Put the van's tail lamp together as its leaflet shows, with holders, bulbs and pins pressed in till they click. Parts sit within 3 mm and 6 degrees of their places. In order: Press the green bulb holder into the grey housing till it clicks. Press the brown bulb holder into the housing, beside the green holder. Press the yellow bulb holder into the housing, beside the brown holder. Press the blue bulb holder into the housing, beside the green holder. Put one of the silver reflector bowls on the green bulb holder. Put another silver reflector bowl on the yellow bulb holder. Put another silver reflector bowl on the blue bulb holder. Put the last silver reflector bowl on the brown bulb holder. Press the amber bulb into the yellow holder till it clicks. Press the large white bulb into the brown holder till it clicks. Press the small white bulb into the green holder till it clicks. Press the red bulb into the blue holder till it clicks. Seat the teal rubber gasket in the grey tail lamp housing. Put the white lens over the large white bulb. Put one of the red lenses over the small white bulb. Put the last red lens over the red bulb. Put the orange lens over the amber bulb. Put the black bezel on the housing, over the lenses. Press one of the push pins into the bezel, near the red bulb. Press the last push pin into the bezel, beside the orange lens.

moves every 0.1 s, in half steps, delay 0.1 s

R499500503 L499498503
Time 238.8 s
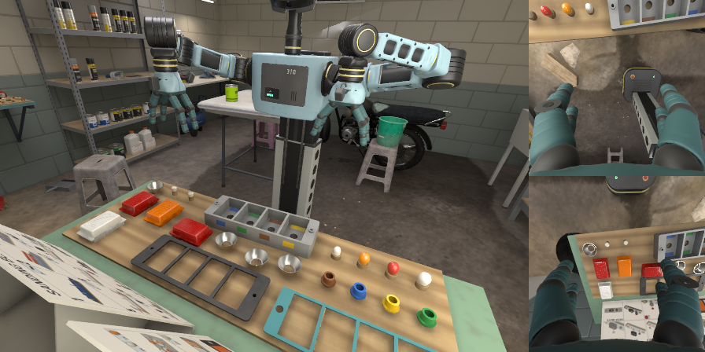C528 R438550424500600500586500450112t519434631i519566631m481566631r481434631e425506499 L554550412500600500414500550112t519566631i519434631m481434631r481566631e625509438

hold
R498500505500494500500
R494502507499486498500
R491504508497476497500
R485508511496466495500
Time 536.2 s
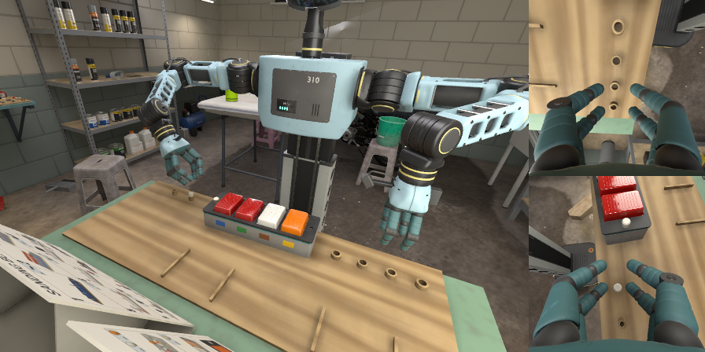C528 R448591419553578467447500415025t518479631i519521631m481521631r481479631e418526511 L574585353500600500538500593034t519525631i519475631m481475631r481525631e641520389

hold
hold
hold
R501516502
R500532500
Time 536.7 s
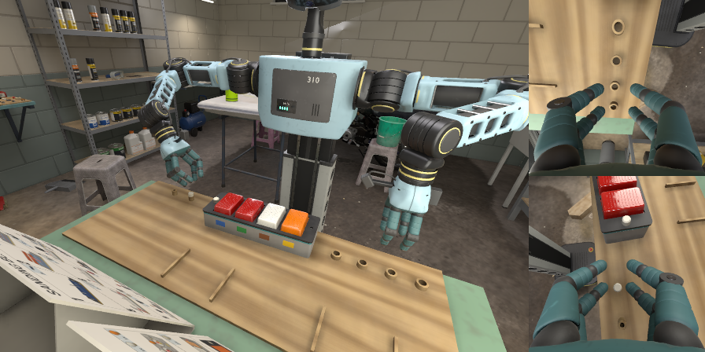C528 R448592419553579468447500415025t518479631i519521631m481521631r481479631e418526510 L574585353500600500538500593034t519525631i519475631m481475631r481525631e641520389

R500548500
R501554502
R501548502
R499536503
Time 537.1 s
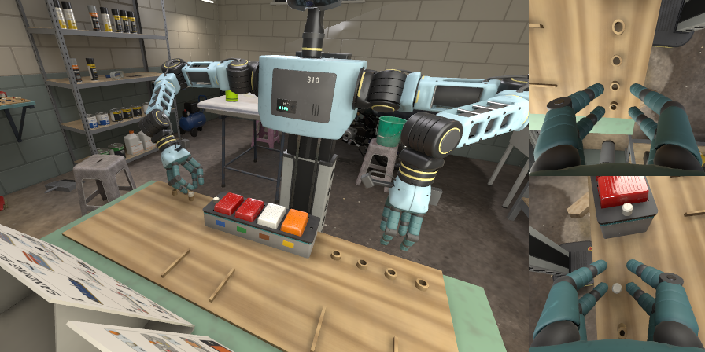C528 R448600419553579468447501415025t518479631i519521631m481521631r481479631e417527508 L574585353500600500538500593034t519525631i519475631m481475631r481525631e641520389

R501520502
hold
R501502502
Rt500505500i500496500m500495500r500505500
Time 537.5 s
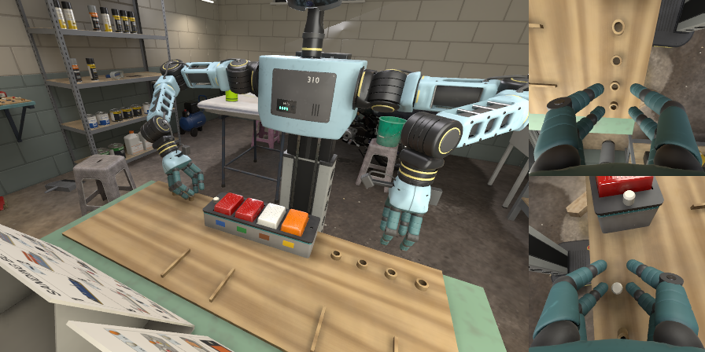C528 R448603419553579468447501415025t518479631i519521631m481521631r481479631e417528507 L574585353500600500538500593034t519525631i519475631m481475631r481525631e641520389

hold
Rt500505500i500496500m500495500r500505500
Rt500504500i500496500m500496500r500504500
Rt500503499i500497499m500496499r500504499
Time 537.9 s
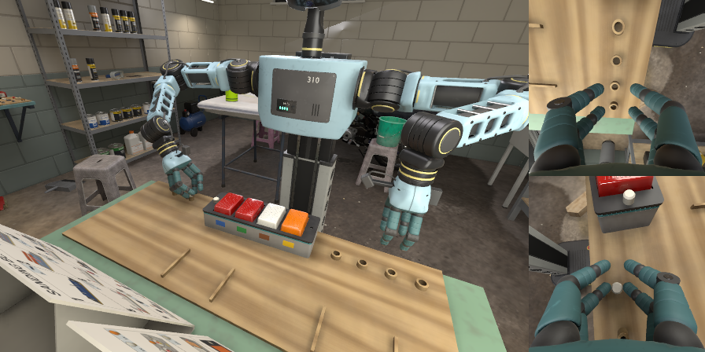C528 R448603419553579468447500415016t518485631i519517631m481516631r481484631e417528507 L574585353500600500538500593034t519525631i519475631m481475631r481525631e641520389

Rt500505498i500493498m500492497r500509497
Rt500507497i500490496m500488495r500512495
Rt500505498
Ri500495498m500490496
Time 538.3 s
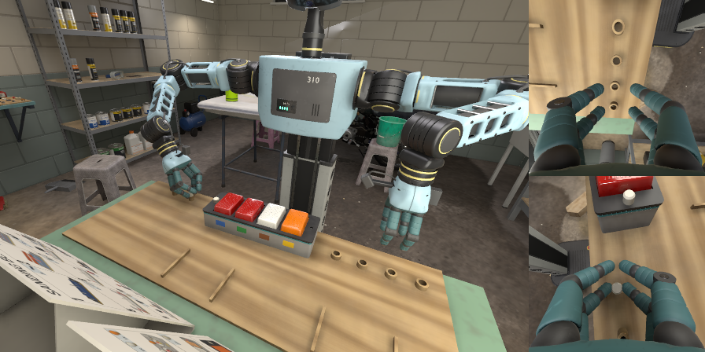C528 R448603419553579468447500415001t518491629i519509628m481514631r481486631e417528507 L574585353500600500538500593034t519525631i519475631m481475631r481525631e641520389

Rt500495502i500506503m500499500r500500501
Rm500499501
Rr500501500
Rt500498501m500497500
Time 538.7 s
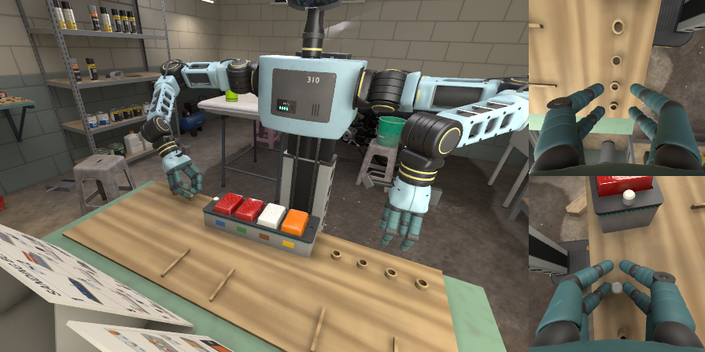C528 R448603419553579468447500415008t518488630i519512630m481515631r481485632e417528507 L574585353500600500538500593034t519525631i519475631m481475631r481525631e641520389

hold
Rr500503499
Rm500497499
Rr500504499
Rm500496499
Rr500505499
hold
Rm500496498
Rm500495498r500505498
hold
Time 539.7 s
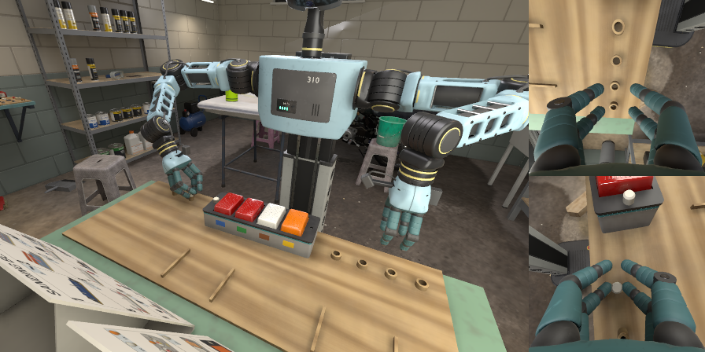C528 R448603419553579468447500415010t518487631i519513631m481515632r481485632e417528507 L574585353500600500538500593034t519525631i519475631m481475631r481525631e641520389

hold
R501478502r500506498
R501452502m500494498
R501418502
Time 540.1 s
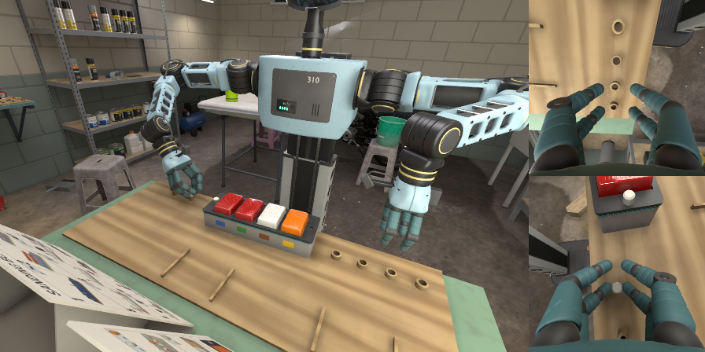C528 R448603419553579468447500415010t518487631i519513631m481515632r481485631e417528507 L574586353500600500538500593034t519525631i519475631m481475631r481525631e641520389

R508396498
R531396485500498500500
R558414473500496500500
R586446457500494500500m500493497r500507497
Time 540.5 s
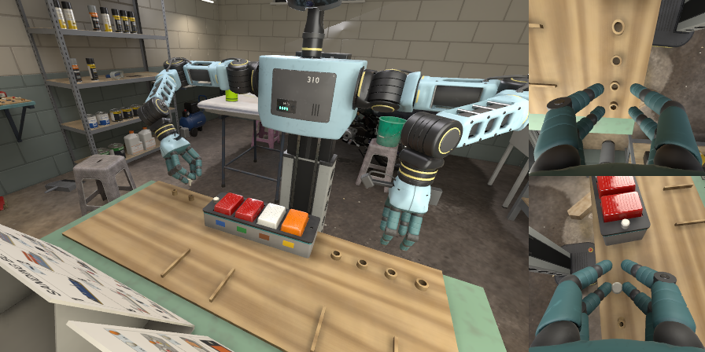C528 R449588418552579467447500415011t518487631i519513631m481515632r481485631e418525511 L574585354500600500538500593034t519525631i519475631m481475631r481525631e641520389

R605474446500494500500
R616492441499492498500e473508402 Le498500501
R620498441
R620500441497492499500m500492498r500507498
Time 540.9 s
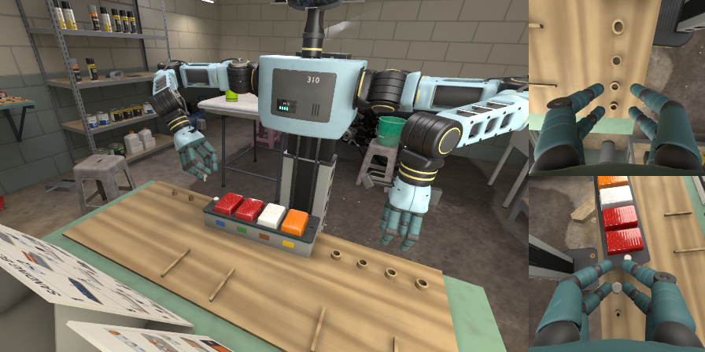C528 R463581411553579469449500414011t518487631i519513631m481515631r481486631e415527500 L574585353500600500538500593034t519525631i519475631m481475631r481525631e641520389

R621500442498494501500
R620500441498492501500e504504365
R620500441497494499500m500492497r500508497e517502363
R620500441499494498500e530500362
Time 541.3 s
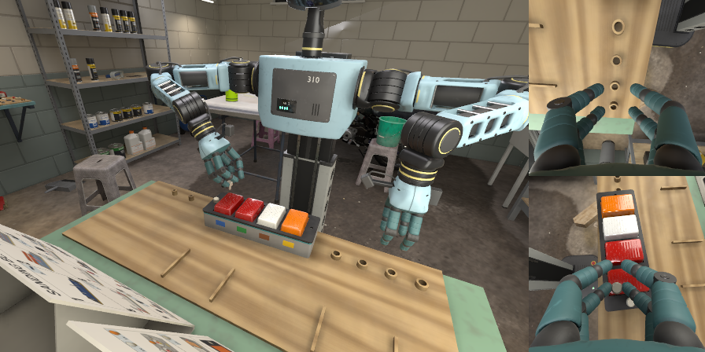C528 R485581400554579472454500411011t518487631i519513631m481514632r481485631e413528478 L574586353500600500538500593034t519525631i519475631m481475631r481525631e641520389

R619500439499494498500e540500366
R620500441497492499500
R620500441497494499500m500492497r500509497
R620500441497494499500
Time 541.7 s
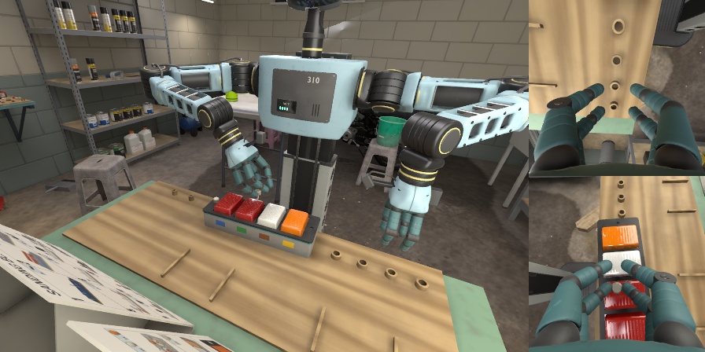C528 R505582389555579475458501409011t518487631i519513631m481514631r481486631e419528455 L574586353500600500538500593034t519525631i519475631m481475631r481525631e641520389

R617502442497494499500
R608504447497494499500
R591506454497494499500
R565512469m500491496r500510497
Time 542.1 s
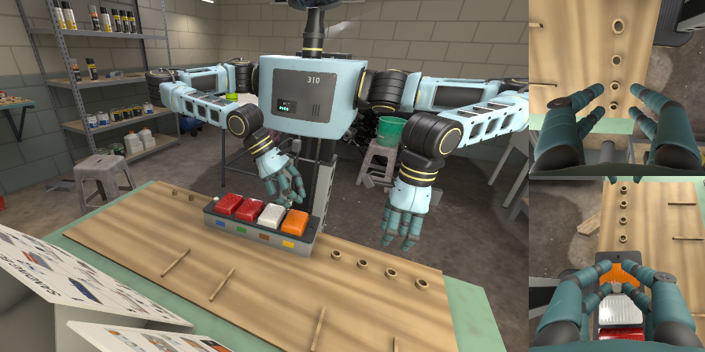C528 R525582379556579477461500408011t518487631i519513631m481514631r481486631e432529437 L574586353500600500538500593034t519525631i519475631m481475631r481525631e641520389

R536518483
R514516493
hold
hold
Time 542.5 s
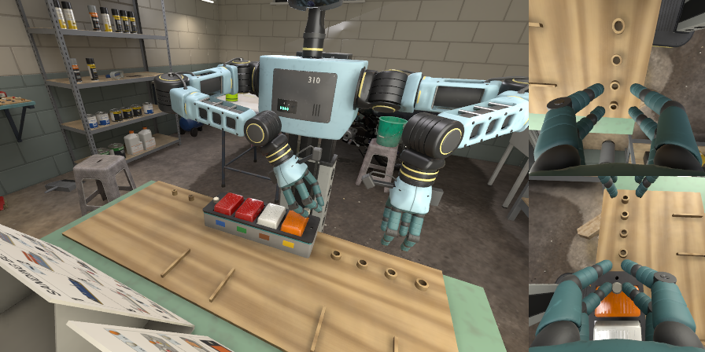C528 R533584375557579477463500407011t518487631i519513631m481514631r481486631e439531430 L574586353500600500538500593034t519525631i519475631m481475631r481525631e641520389

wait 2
Rm500490496r500510496
hold
R498500505
hold
R497500504m500489497
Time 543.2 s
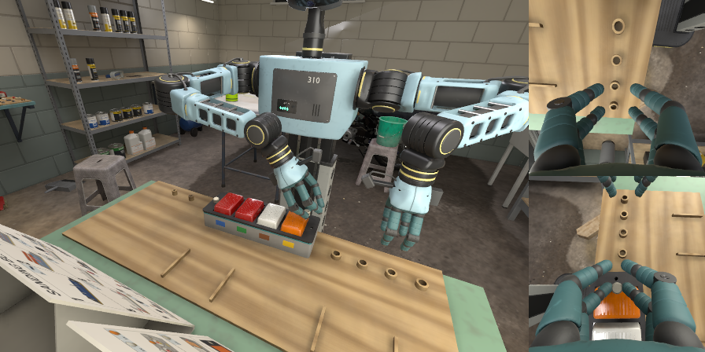C528 R533585374557579477463500407011t518487631i519513631m481514631r481486631e439531430 L574586353500600500538500593034t519525631i519475631m481475631r481525631e641520389

hold
Rr500511496
Rm500489496
hold
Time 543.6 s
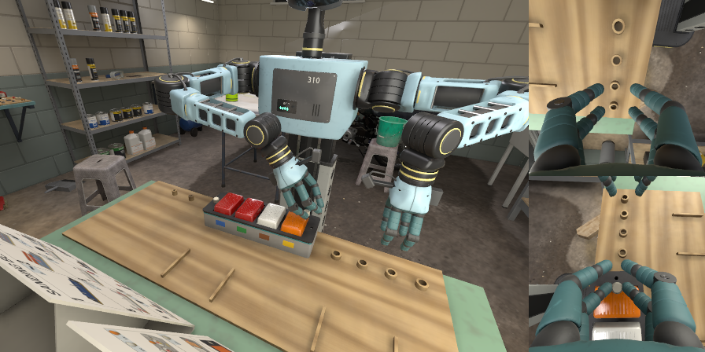C528 R533585374557579477463500407011t518487631i519513631m481514632r481486631e439532430 L574586353500600500538500593034t519525631i519475631m481475631r481525631e641520389

hold
Rm500488495
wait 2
R513500500r500511495
R525502497500502500500
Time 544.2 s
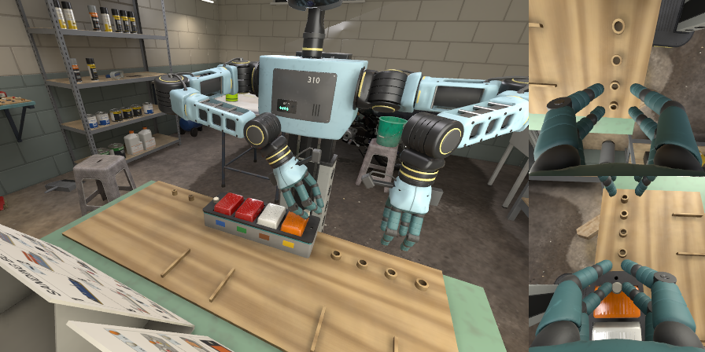C528 R533585374557579477463500407011t518487631i519513631m481514631r481486631e439532430 L574586353500600500538500593034t519525631i519475631m481475631r481525631e641520389

R527508496
R521512497
R511518499500500500500m500488495e512504492
R503522501r500512495
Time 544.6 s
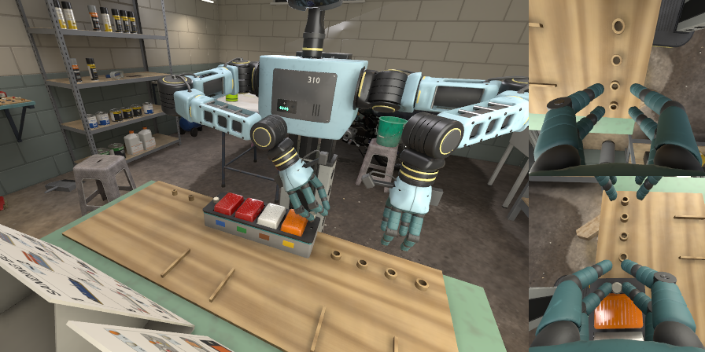C528 R537586373557579477462500407011t518487631i519513631m481514631r481486631e442532428 L574586353500600500538500593034t519525631i519475631m481475631r481525631e641520389

R499522503
R499520503
R499514503
hold
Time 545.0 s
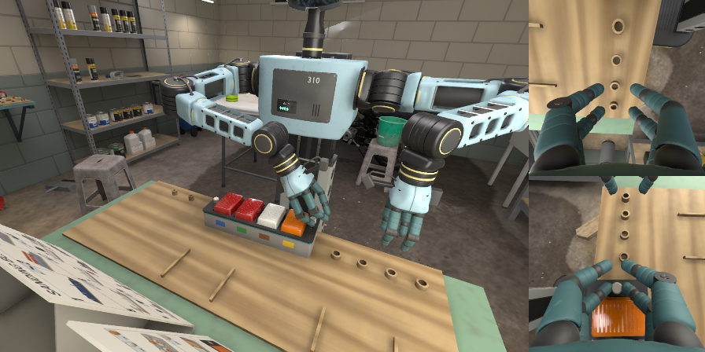C528 R538590373557579477462500407011t518487631i519513631m481514631r481486631e443533428 L574586353500600500538500593034t519525631i519475631m481475631r481525631e641520389

hold
hold
Rr500513495
Rr500513496
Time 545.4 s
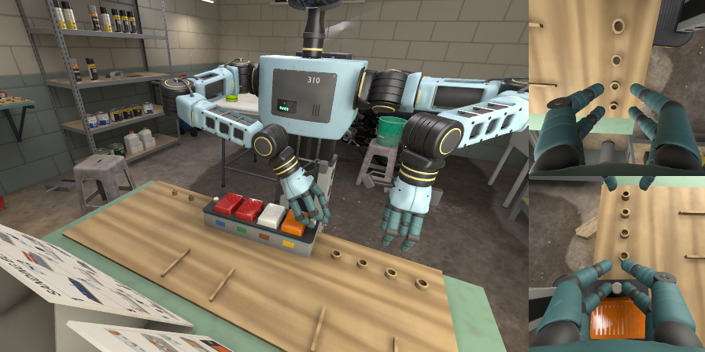C528 R538591373557579477462500407011t518487631i519513631m481514631r481486631e443534428 L574586353500600500538500593034t519525631i519475631m481475631r481525631e641520389

R500500504
R500502504m500487494
R499504503
R499504503
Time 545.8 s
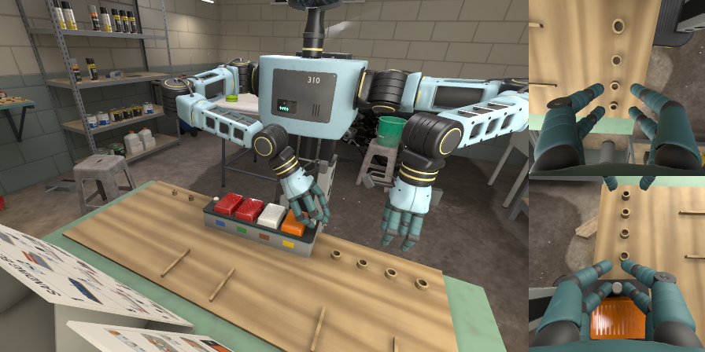C528 R538591373557579477462500407011t518487631i519513631m481514631r481486631e443534428 L574586353500600500538500593034t519525631i519475631m481475631r481525631e641520389

R501506502r500513495
R502506504m500487495
R501506502
R499506503
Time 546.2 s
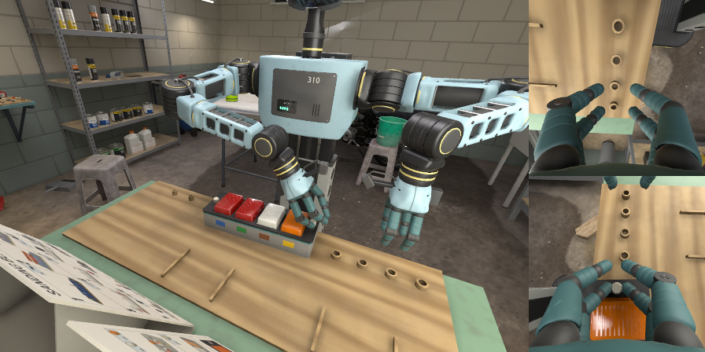C528 R538592373557579477462500407011t518487631i519513631m481514631r481486632e443534427 L574586353500600500538500593034t519525631i519475631m481475631r481525631e641520389

R499506503t500493500i500507500m500494496r500506495
Rm500496496r500505495
Rt500495500m500497497r500504496
Rm500497498r500503497
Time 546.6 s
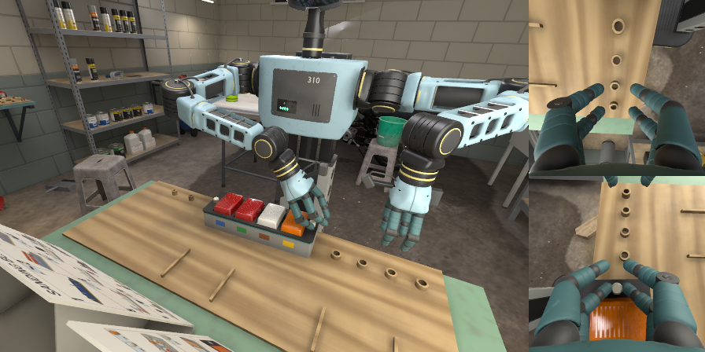C528 R538593373557579477462500407017t518483631i519516631m481514630r481486631e444535427 L574586353500600500538500593034t519525631i519475631m481475631r481525631e641520389

Rm500498499r500502498
Rm500499499r500501499
Rm500499500r500499500
Rm500500501r500499501
Rm500501501r500498501
Rm500502501r500497502
Rm500502501r500497502
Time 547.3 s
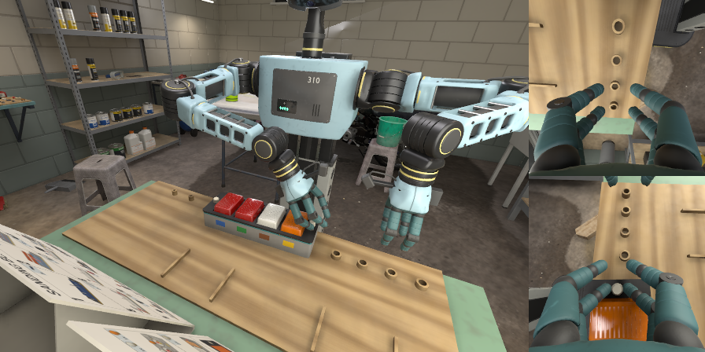C528 R538593373557579477462500407024t518480631i519520631m481516629r481484629e444535428 L574586353500600500538500593034t519525631i519475631m481475631r481525631e641520389

Rm500503501r500497501
R499496503
R499486503
R499476503
R499470503
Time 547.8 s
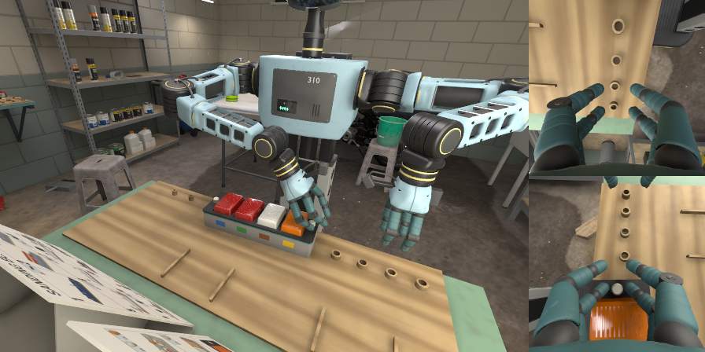C528 R538592373557579477462500407024t518480631i519520631m481519631r481480631e443534428 L574586353500600500538500593034t519525631i519475631m481475631r481525631e641520389

R500472504t500505500i500496500m500496500r500504500
R497478504
R495486504t500505500i500496500m500496500
R495492504t500505500i500496500m500496500r500504500
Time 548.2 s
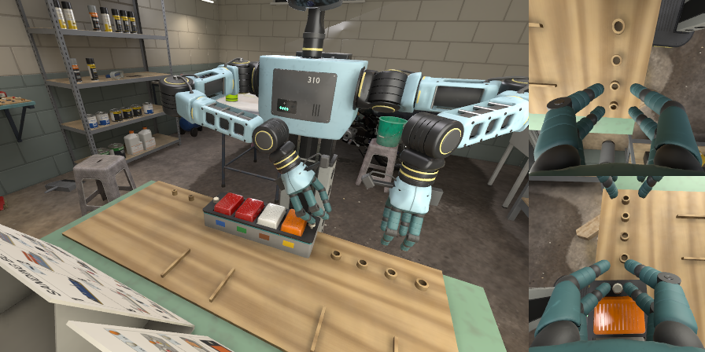C528 R538588373557579477462500407017t518484631i519517631m481516631r481483631e443532428 L574586353500600500538500593034t519525631i519475631m481475631r481525631e641520389

R495494504t500505500i500496500m500496500r500504500
Rt500505500i500496500m500496500r500504500
Rt500505500i500496500m500496500r500504500
Rt500505500i500496500m500496500r500504500
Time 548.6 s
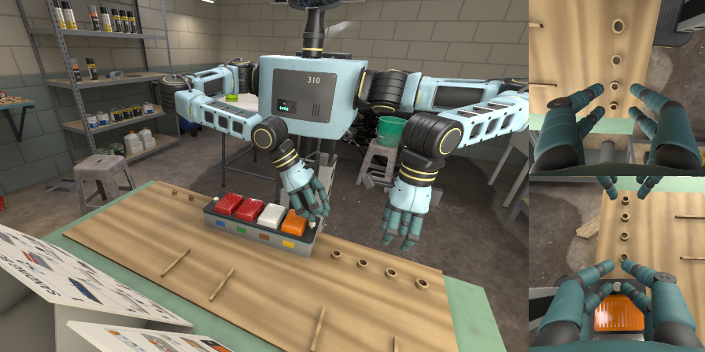C528 R537587374557579477462500407008t518490631i519513631m481512631r481487631e442532428 L574586353500600500538500593034t519525631i519475631m481475631r481525631e641520389

R499502503t500505500i500496500m500496500r500504500
Ri500496500m500496500r500504500
R500504504i500496500m500496500r500504500
R500506504i500495500m500496500r500504500
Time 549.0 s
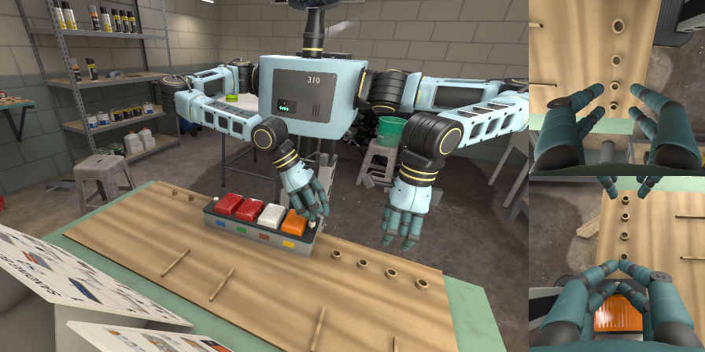C528 R537587374557579477462500407000t518495631i519509631m481507631r481492631e442532428 L574586353500600500538500593034t519525631i519475631m481475631r481525631e641520389

R499510503t500502499i500498499m500499499r500501499
R501512502t500505498i500495498m500495498r500505498
R500514500
R501516502t500504498
